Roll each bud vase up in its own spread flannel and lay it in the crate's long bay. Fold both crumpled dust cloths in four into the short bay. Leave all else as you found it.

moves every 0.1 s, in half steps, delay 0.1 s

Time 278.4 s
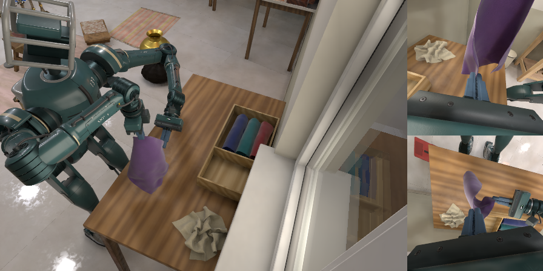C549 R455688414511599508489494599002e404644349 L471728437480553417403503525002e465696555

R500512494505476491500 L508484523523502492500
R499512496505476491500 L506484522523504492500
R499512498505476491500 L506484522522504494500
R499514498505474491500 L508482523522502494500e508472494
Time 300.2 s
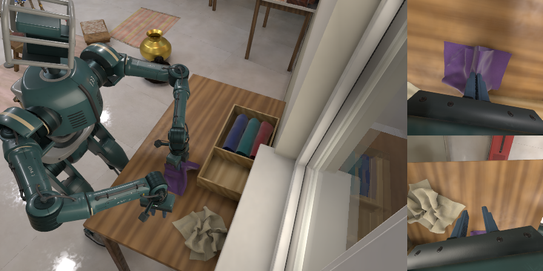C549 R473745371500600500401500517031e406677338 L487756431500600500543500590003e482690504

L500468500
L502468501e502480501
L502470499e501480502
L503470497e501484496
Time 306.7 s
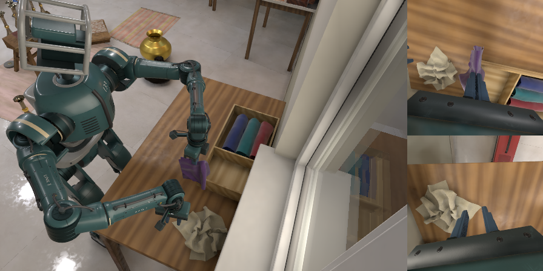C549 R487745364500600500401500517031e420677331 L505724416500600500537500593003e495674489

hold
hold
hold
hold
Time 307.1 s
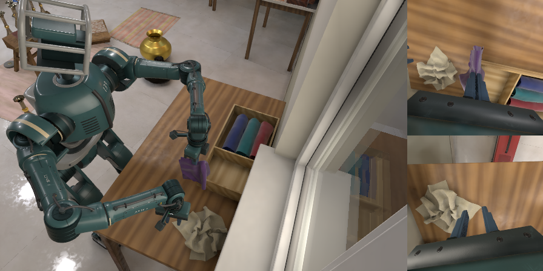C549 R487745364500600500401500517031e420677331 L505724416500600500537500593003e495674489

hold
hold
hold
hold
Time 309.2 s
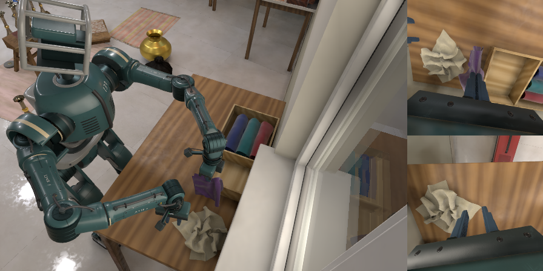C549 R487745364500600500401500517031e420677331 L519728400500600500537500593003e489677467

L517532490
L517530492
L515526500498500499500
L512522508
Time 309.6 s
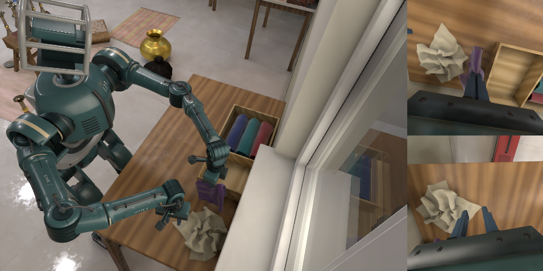C549 R487745364500600500401500517031e420677331 L523736397500600500537500593003e486682462

L510516515498500501500
L507514519498500501500
L509514521496500501500
L509512521
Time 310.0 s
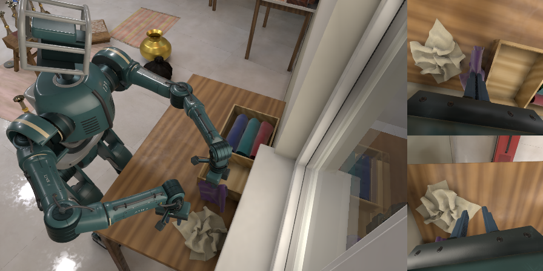C549 R487745364500600500401500517031e420677331 L525740401499600498537502593003e488684467

L509512521498500501500
L509512519498500501500
L509514521497500503500
L508514523495500503500
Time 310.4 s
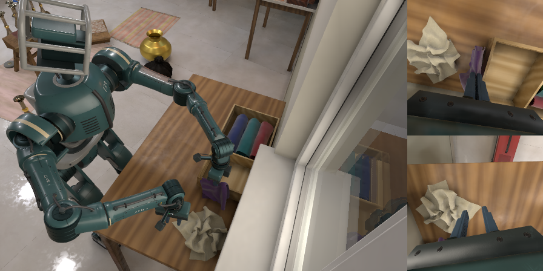C549 R487745364500600500401500517031e420677331 L527742405499600496537504593003e491686472

L509512521
L509510521498500501500
L509512521498500501500
L509512521496500501500
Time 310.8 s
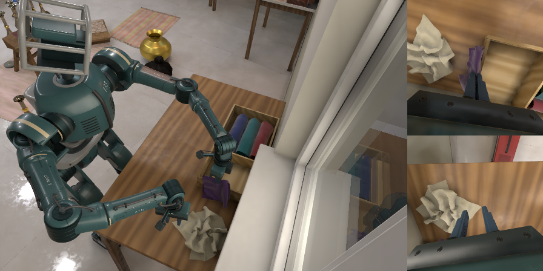C549 R487745364500600500401500517031e420677331 L529745410497600493537507593003e492688478

L507506514
hold
hold
hold
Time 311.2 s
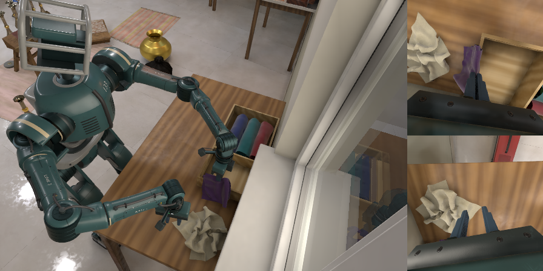C549 R487745364500600500401500517031e420677331 L530746412497600492537509592003e493688480

L500500500
L501504504
L505508514498500501500
L509510521
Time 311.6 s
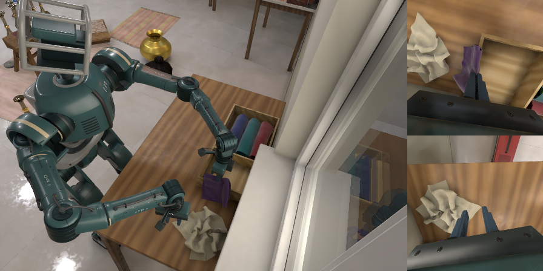C549 R487745364500600500401500517031e420677331 L530747413497600491537509592003e493689481

L511510522498500501500
L509512521496500501500
L509512521
L509510521498500501500
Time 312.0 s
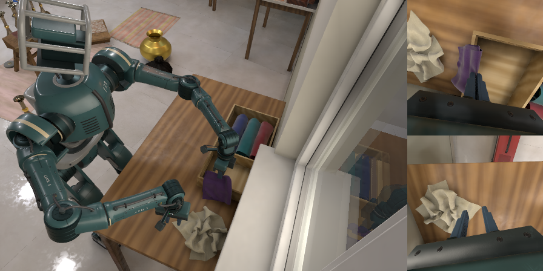C549 R487745364500600500401500517031e420677331 L532749418496599489537512592003e494691486

L509510519498500501500
L507510519498500501500
L507510519
L507510519498500501500
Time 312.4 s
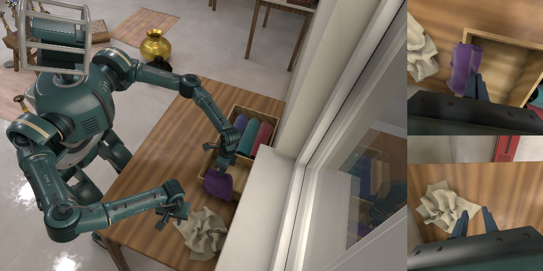C549 R487745364500600500401500517031e420677331 L534751422495599487537513592003e495692490

L507510519
L507508519498500501500
L507508519
L507510519498500501500
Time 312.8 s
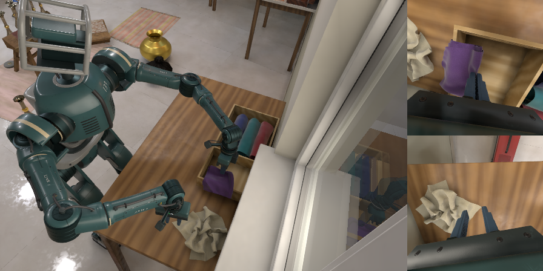C549 R487745364500600500401500517031e420677331 L535753426495599486537515592003e495693493

L507510519
L507510519
L508510517498500501500
L508510517
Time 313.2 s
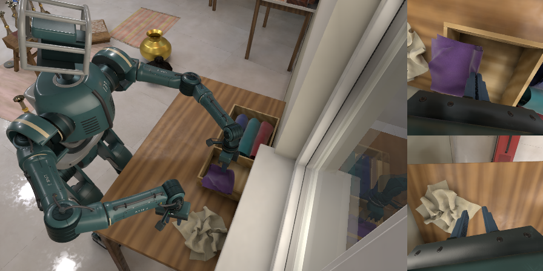C549 R487745364500600500401500517031e420677331 L537755430494599484537517591003e495695497

L506510516
L505510514498500499500
L505512512
L507512512498500501500
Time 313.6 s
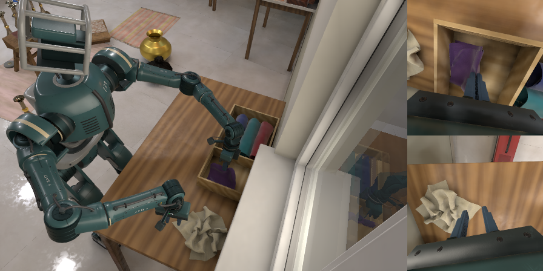C549 R487745364500600500401500517031e420677331 L538758433494598483537518591003e494696499

L507510514
L505510514
L505510512498500499500
L505510512
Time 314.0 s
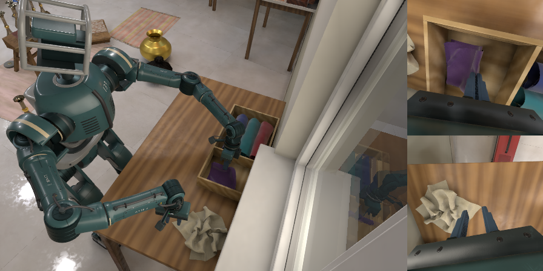C549 R487745364500600500401500517031e420677331 L540760436493598482536519591003e494697501

L505510512498500501500
L504508509
L502506507
hold
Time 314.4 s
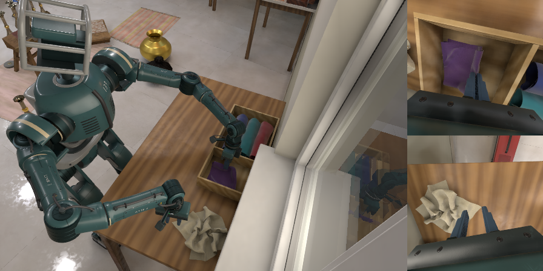C549 R487745364500600500401500517031e420677331 L540762438493598481536521591003e494698502

hold
hold
L502500501
L501502502
L501504504
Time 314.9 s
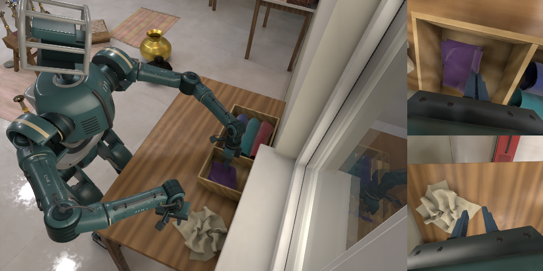C549 R487745364500600500401500517031e420677331 L541762438493598481536521591003e494698502

L502508507
L504510507
L504510509
L504510509
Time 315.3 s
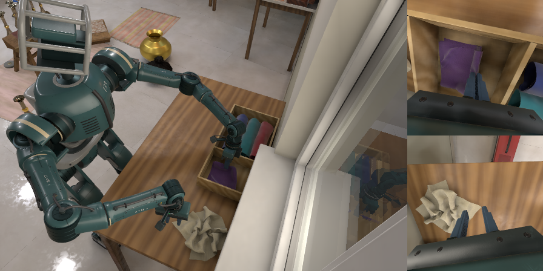C549 R487745364500600500401500517031e420677331 L541764440493598481536521591003e494699503

L502510509500502500500
L502512507
L503512505
L501512502
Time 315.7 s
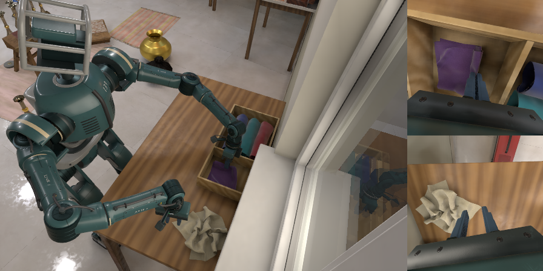C549 R487745364500600500401500517031e420677331 L542766441492598481537521591003e493700503

L501510502
L501508502
hold
L500502500
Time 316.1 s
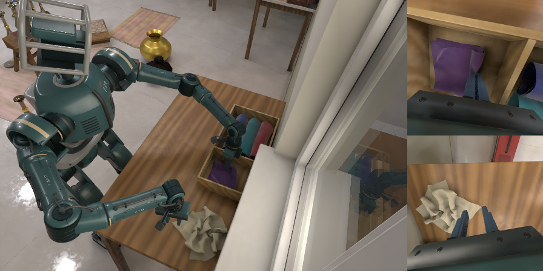C549 R487745364500600500401500517031e420677331 L542768442493598481537521591003e493701503

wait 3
L500502500499500502515
L500502500499500502513
L500502500500500500500
hold
hold
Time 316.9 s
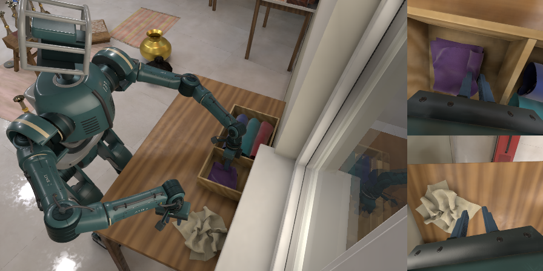C549 R487745364500600500401500517031e420677331 L542768442492598481537521590016e493701503

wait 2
L500498500
L499496502
L501492502502498499500
L503488505
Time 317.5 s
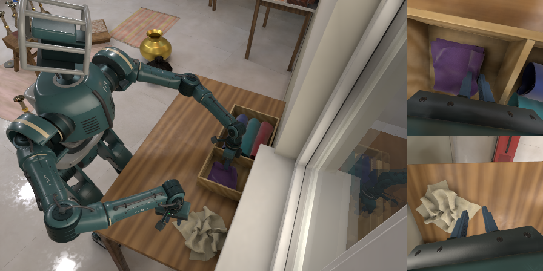C549 R487745364500600500401500517031e420677331 L542767442492598481537520591016e493701503

L503486505504500499500
L502484507504500499500
L500480506504500499500
L502476509504500499500
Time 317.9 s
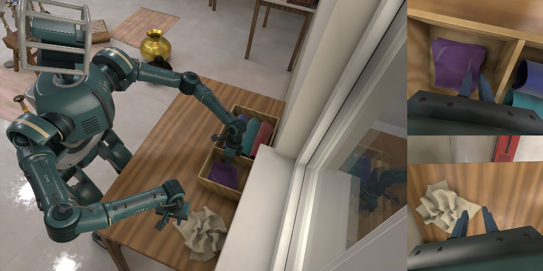C549 R487745364500600500401500517031e420677331 L543764443493598484537518591016e494699504

L502468509504500499500
L500462508502500499500
L495458509502500499500
L491456510
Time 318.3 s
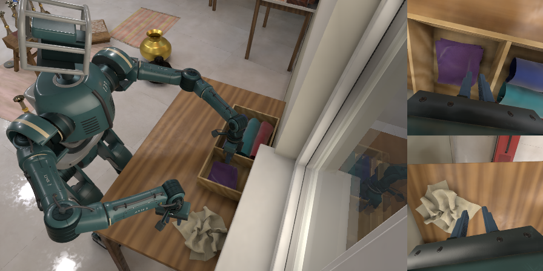C549 R487745364500600500401500517031e420677331 L542756445494599487537515592016e494695506

L491454510
L492458508e501476519
L494468507
L496480505
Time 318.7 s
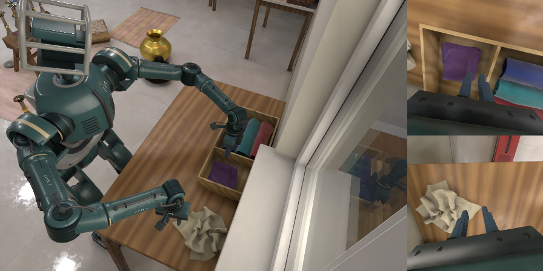C549 R487745364500600500401500517031e420678331 L540747447494599487537514592016e495691510

L498490501
hold
L500500500
hold
R500500500500500500497 L500500500500500500524
R500502500500500500497 L498500501499496502500
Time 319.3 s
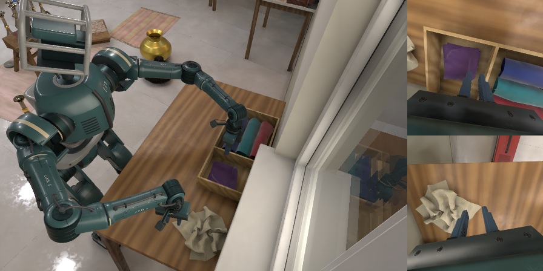C549 R487745364500600500401500517031e420678331 L540746447494599487537514592016e495690511

L495498503497492503500
R501504502500500500497 L490494506494486509500
R501506504 L486490507491480512500
R503508505 L481488507489474516500
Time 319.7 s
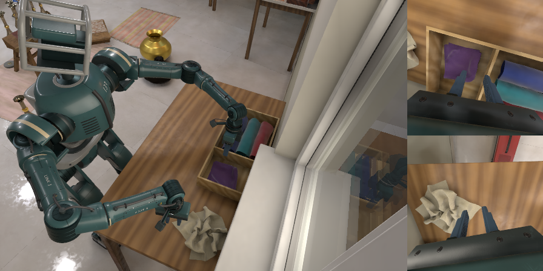C549 R487746364500600500401500517028e420678331 L539745448491598483529519594040e494691514

R503510505 L481488507489472518500
R502512507500502500500 L481486507489472518500
R502512509 L481486509489472518500
R504516509 L481486509487470517500
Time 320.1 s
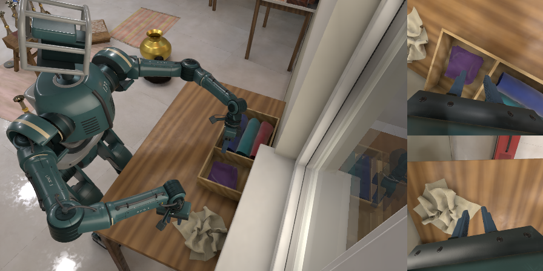C549 R487748366500600501402500518028e421679332 L535742450484595472506529596040e493692520

R505520512 L481486509487470517500
R505520512500502500500 L481486509487470517500
R505518512 L481486509489472518500e486500538
R503518511 L481486507489472518500e486496536
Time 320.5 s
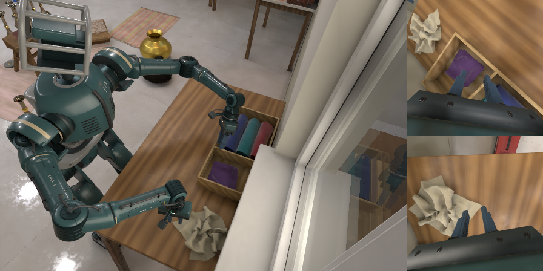C549 R488752368500600500402500519028e423681334 L530739452480589460481537591040e490693528

R503520511 L481486507489472518500
R505520512500502500500 L480488505487472519500
R506520510 L478490504486474521500
R504520509 L475492501485476525500
